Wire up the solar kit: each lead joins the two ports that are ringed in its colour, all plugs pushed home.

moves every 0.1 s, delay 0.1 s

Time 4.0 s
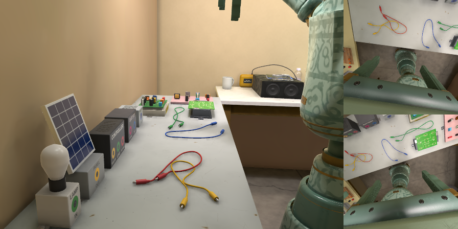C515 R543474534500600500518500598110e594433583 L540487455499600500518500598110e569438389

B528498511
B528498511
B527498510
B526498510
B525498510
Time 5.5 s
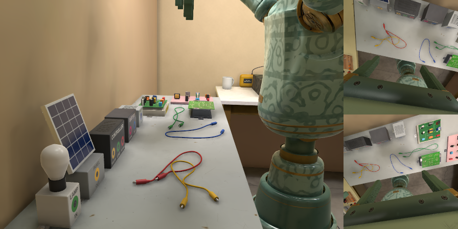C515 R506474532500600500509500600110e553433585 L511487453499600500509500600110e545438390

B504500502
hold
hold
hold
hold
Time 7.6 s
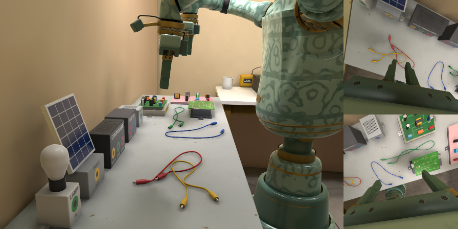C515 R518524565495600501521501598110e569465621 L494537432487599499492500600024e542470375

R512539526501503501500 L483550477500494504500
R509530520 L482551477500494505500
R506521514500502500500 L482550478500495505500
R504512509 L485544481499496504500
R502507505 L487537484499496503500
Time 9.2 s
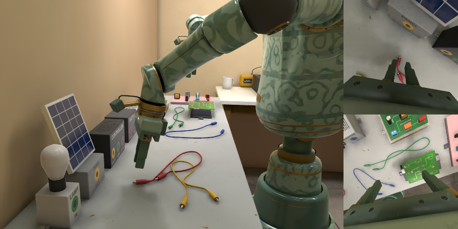C515 R523543577494600501526500597110e578473626 L481578414478597495478500597024e540487377

L505516499
L505520499500499500500
L503519500
L502516500
L501511500
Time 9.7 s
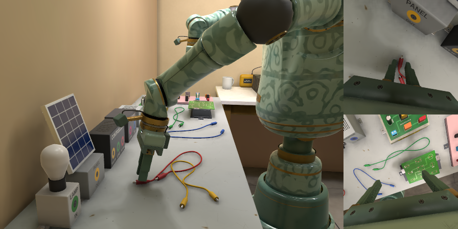C515 R523543577494600501526500597110e578473626 L482587414478597495477500597024e539492379

L500506500
L500503500
hold
hold
L500499500500500500476
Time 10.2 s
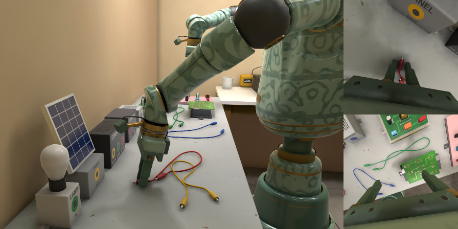C515 R523543577494600501526500597110e578473626 L482589414478597495477500597024e539493379

hold
hold
hold
hold
hold
L500494500500500502500
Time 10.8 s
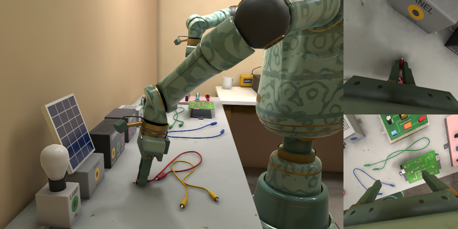C515 R523543577494600501526500597110e578473626 L482589414478597495477500597011e539493379

L500487500499500505500
L499478501498500508500
L498471502498500511500
L496464504497502515500
L495459507496503520500e512488487
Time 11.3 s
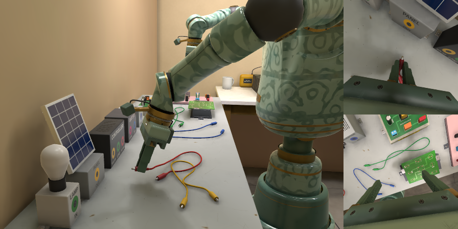C515 R523543577494600501526500597110e578473626 L481576415461592491478500598011e544489374

L495453513495503524500
L494450521495504524500
L495460532498506515500
L498477541500507504500
L499494551500508494500
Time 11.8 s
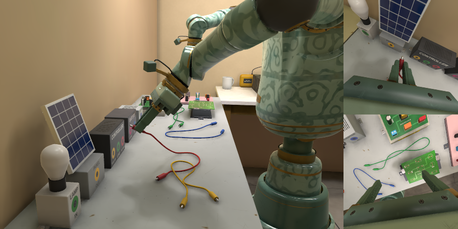C515 R524543577494600501526500597110e578473626 L478555428435575492487500599011e543486373

L500506557500509488500e464495537
L501512559501510485500e465494541
L503517557501510484500
L504528549500508482500
L503537541499506481500
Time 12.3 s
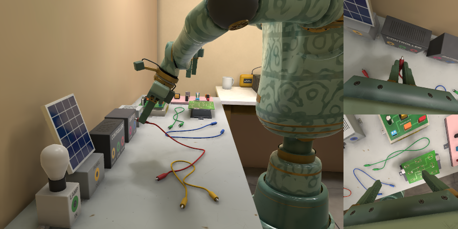C515 R524543577494600501526500597110e578473626 L478564458457590501504500600011e526486396

L501539530499505483500
L499534520499504486500
R501499500 L495526511500502492500
L491517505
L491510502
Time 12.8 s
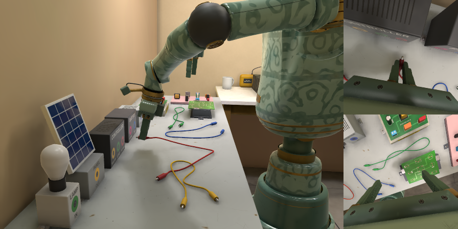C515 R523543577494600501526500597110e578473626 L476580469478598502509500600011e521495411

L493505501
hold
hold
hold
L500500499
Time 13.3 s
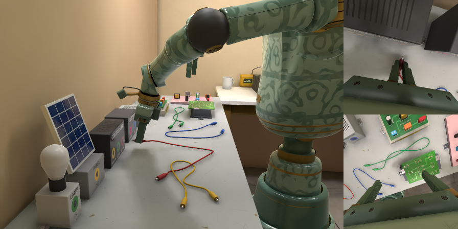C515 R524543577494600501526500597110e578473626 L474582469477597502509500600011e520497412

hold
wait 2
L496499497
L491498494500500499500
L487498493
L486498494
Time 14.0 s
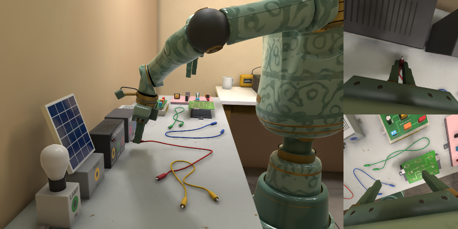C515 R524543577494600501526500597110e578473626 L472582467478598502509500600011e521497413

L487498497
L488499500
L487499501
L486499501500500502500
L483499501
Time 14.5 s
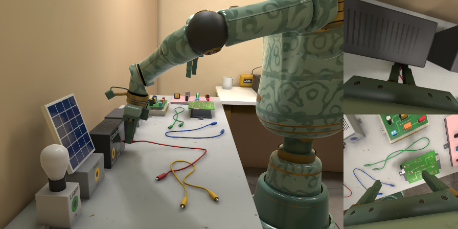C515 R524543577493600501526500597110e578473626 L466581466480598502509500600011e520498416

L481499501500500504500
L482498501
R497501500500500500500 L482498501
hold
hold
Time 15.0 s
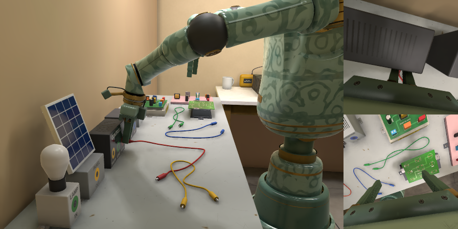C515 R524542577493600501526500597110e578473626 L464581466481598502509500600011e520499418

hold
L492499500
L498499500501500505514e500494492
L500499500
hold
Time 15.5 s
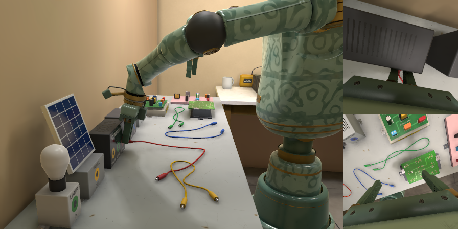C515 R523543578493600501526501597110e578473626 L464581467478597502509500600024e519497417

hold
L499499498500500501500
L500494499
L503488498
L508482494500498500500
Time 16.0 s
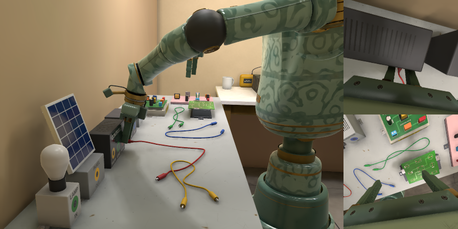C515 R523543577493600501526500597110e578473626 L464579466476597502509500600025e520496415

L513480487500494500500
L518484475500485500500
L522490464500477499500
L526495455500471498500
L529498452500469498500
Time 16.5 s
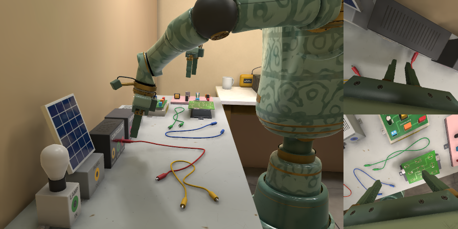C515 R523543577493600501526501597110e578473626 L475572452477597495478500597025e524488400

L530502450499469499500e517490466
L530506451499469499500e518493469
L528509455500472499500e517497474
L524510462500476499500e517500477
L518508471500482499500
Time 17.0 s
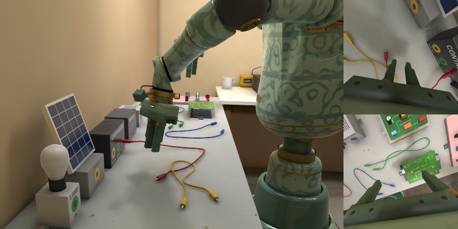C515 R524543577493600501526501597110e578473626 L490575428483597485432499573025e533486384

L513505480500487499500
L508503488499492499500
L504502493499496499500
L502501496500498500500
hold
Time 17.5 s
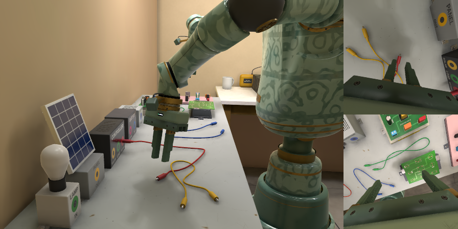C515 R523543577493600501526500597110e578473626 L494577421486597482422500563025e537486380

hold
hold
hold
L501504500
L502510500500501500500
L502516500500502500500
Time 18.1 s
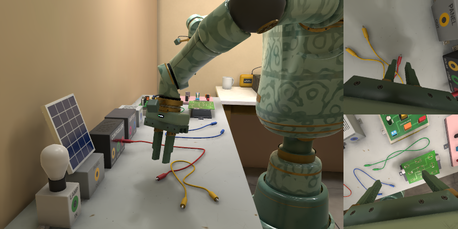C515 R524543577493600501526500597110e578473626 L494579421486597482422500563025e537487381

L502520500500502500500
L501519500
L501516500
L501511500
L501507500
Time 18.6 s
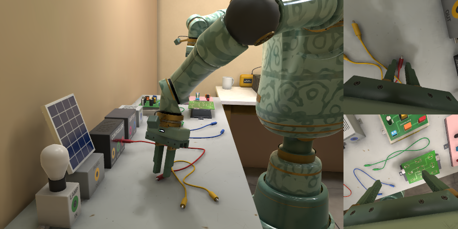C515 R523543577493600501526500597110e578473626 L494588421486597482423501564025e536493383

hold
L500501500
L500500500500500500476
hold
hold
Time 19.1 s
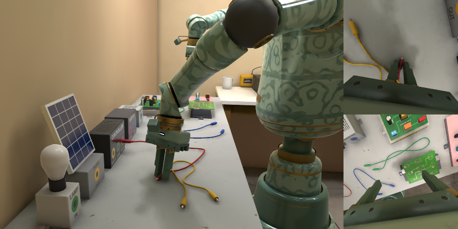C515 R523543577493600501526500597110e578473626 L494589421486597483423500564011e535493383

hold
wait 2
L500494500499500501500
L500487500497500503500
L499478500496500504500
L498470502494501505500
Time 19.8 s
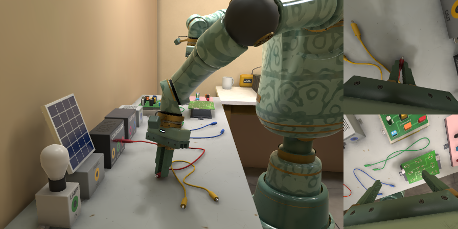C515 R523543577493600501526500597110e578473626 L494585421483596480424500564011e536491382

L497462506491505507500e495479502
L496456510489509510500e492477507
L494452516488510512500
L493452524489511512500
L492464537493516507500
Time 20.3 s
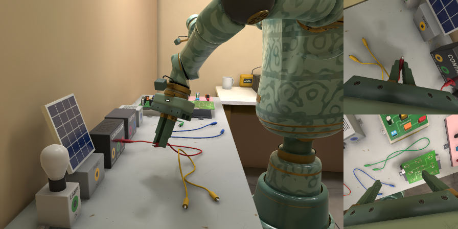C515 R523543577493600501526500597110e578473626 L492563427463587467433499574011e531479386

L491479549498520501500
L491493557502520497500
L492501560503520495500
L493506562503521494500e484506534
L493507563503521493500e486507535
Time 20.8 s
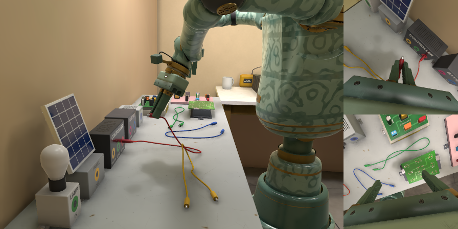C515 R523543577493600501526500597110e578473626 L486556455455587481463501593011e522479403

L493510562503521492500e488512536
L495516559503521491500e491517535
L496527552503518490500
L496536545502515490500
L496538535501512490500
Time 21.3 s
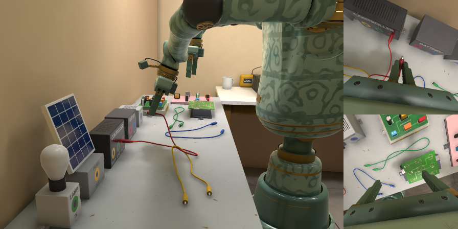C515 R524543577493600501526500597110e578473626 L483566486468595498498501600011e517489424

L495535525501509491500
L492527515501505495500
L489518507
L491511503
L493506501
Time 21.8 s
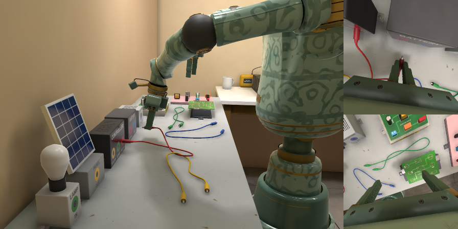C515 R523543577493600501526500597110e578473626 L479580496478598502509500600011e519500434

L497503500
hold
hold
hold
hold
L495499498
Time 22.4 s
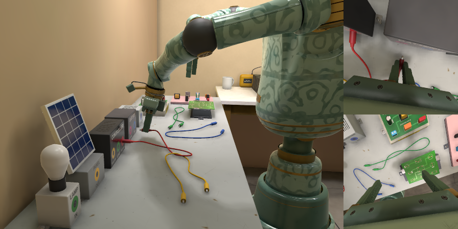C515 R523543577493600501526500597110e578473626 L477582496478597502509500600011e519500435

L489499496500501500500
L486499495
L485499496
L486499498
L488499500
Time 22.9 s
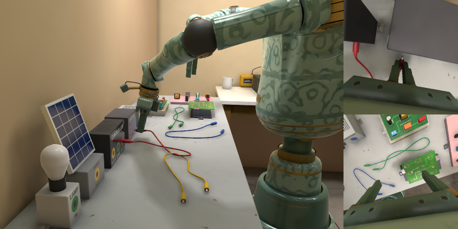C515 R523543577493600501526500597110e578473626 L471581494478598502510500600011e519501436

L488499502500500501500
L486499502500500502500
L483498501500500503500
L482498501500500504500
L482498501
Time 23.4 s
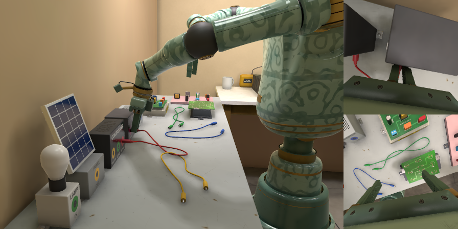C515 R524542577493600501526500597110e578473626 L468582494479598502510500600011e520503441

L482498501
hold
L485498501501500505500
hold
hold
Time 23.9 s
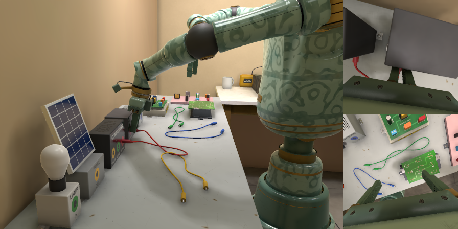C515 R524542577493600501526500597110e578473626 L467582494480598501509501600011e520503442

L492498501
L497499500501500505514
L499499500
hold
hold
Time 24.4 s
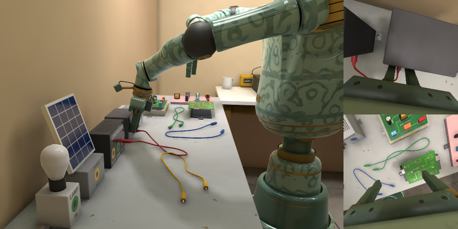C515 R523543578493600501526501597110e578473626 L467582495477597502509500600024e519502439

hold
L498500499e502507498
L498499500e505518496
Le508524496
Le510525498
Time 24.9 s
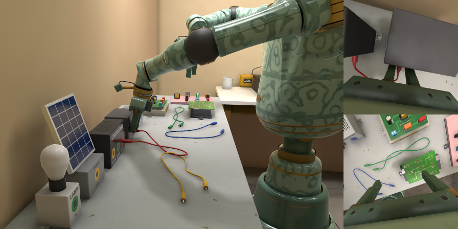C515 R524543577493600501526500597110e578473626 L467582495476597502509500600025e521509438

Le511525501
L498499501e513525504
Le514524506
Le514522508
L498499501501501501500e514521509
